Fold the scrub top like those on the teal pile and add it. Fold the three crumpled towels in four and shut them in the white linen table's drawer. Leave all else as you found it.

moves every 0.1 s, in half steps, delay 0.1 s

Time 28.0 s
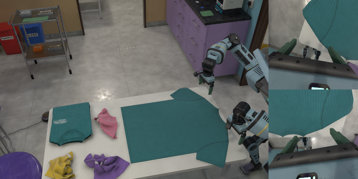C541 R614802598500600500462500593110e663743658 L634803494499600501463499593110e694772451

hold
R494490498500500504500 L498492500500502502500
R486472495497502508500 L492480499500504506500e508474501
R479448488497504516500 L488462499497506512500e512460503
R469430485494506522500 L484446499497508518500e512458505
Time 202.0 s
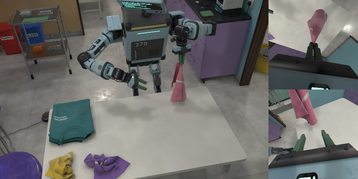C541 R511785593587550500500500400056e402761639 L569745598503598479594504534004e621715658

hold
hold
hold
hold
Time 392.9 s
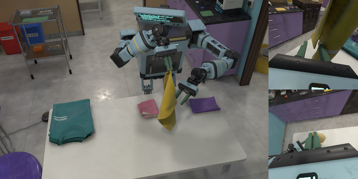C541 R541701522521567429404500471004e472714574 L553755517437538432426500567040e648743603

L480512480
L480512480
L485510483
L489506489
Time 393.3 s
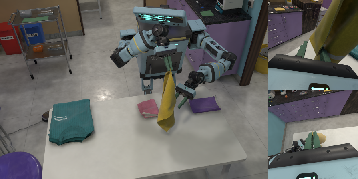C541 R541701522521567429404500471004e472714574 L550757514437538432426500568040e642744600

L494502496
hold
L500500500
hold
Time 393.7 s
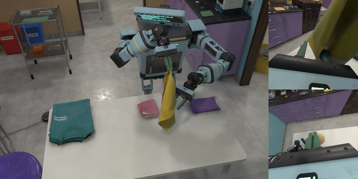C541 R541701522521567429404500471004e472714574 L548758512437538432426500567040e641745599

hold
hold
hold
hold
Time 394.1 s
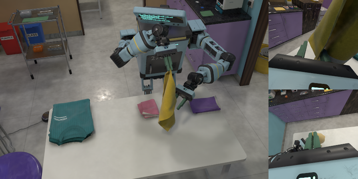C541 R541701522521567429404500471004e472714574 L548758512437538432426500567040e641745599

hold
hold
hold
hold
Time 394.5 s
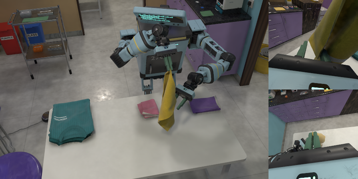C541 R541701522521567429404500471004e472714574 L548758512437538432426500567040e641745599

hold
hold
hold
hold
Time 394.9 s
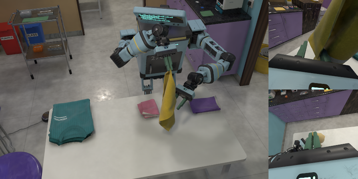C541 R541701522521567429404500471004e472714574 L548758512437538432426500567040e641745599

hold
hold
hold
hold
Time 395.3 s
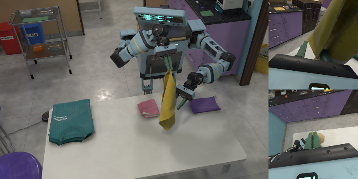C541 R541701522521567429404500471004e472714574 L548758512437538432426500567040e641745599

hold
hold
hold
hold
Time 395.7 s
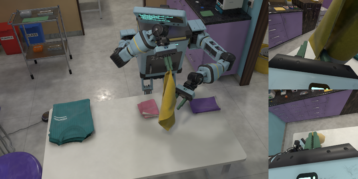C541 R541701522521567429404500471004e472714574 L548758512437538432426500567040e641745599

hold
hold
hold
hold
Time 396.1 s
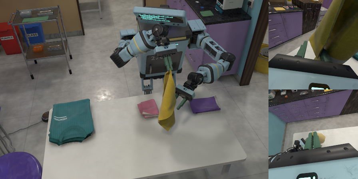C541 R541701522521567429404500471004e472714574 L548758512437538432426500567040e641745599

hold
hold
hold
hold
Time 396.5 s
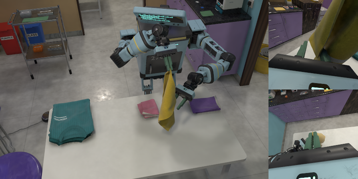C541 R541701522521567429404500471004e472714574 L548758512437538432426500567040e641745599

hold
hold
hold
hold
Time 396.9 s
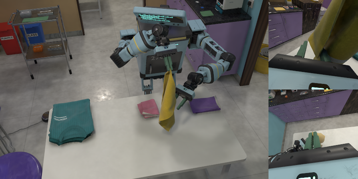C541 R541701522521567429404500471004e472714574 L548758512437538432426500567040e641745599

hold
hold
hold
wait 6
L500500502500500500492
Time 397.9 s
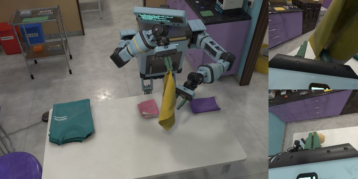C541 R541701522521567429404500471004e472714574 L548758512437538432426500567040e641745599

L498500502500500500484
L498498502
L496498502500500500491
hold
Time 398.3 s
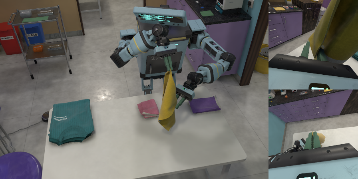C541 R541701522521567429404500471004e472714574 L548758512437538432426500567024e641745599

L498500504500500500493
L498500504
L498498502500500500495
L496498502
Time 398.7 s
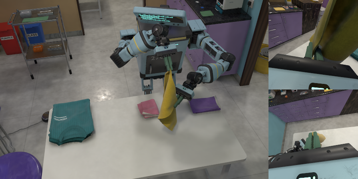C541 R541701522521567429404500471004e472714574 L547757513437538432426500567004e640745599

hold
L498500502
hold
hold
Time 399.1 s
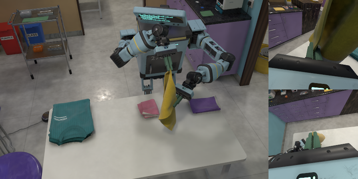C541 R541701522521567429404500471004e472714574 L547757513437538432426500568004e640745599

hold
hold
hold
hold
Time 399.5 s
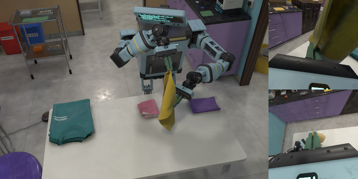C541 R541701522521567429404500471004e472714574 L547757513437538432426500568004e640745599

hold
hold
hold
hold
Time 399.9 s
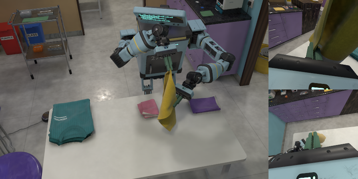C541 R541701522521567429404500471004e472714574 L547757513437538432426500568004e640745599

hold
hold
hold
hold
